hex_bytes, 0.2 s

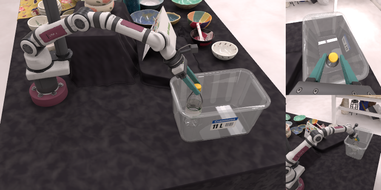R 195 750 821, 60 80 -9, -15 0 -99, 44. Camera 966, -1 69 72, 100 1 0

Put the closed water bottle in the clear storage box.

8038007ED800800800739
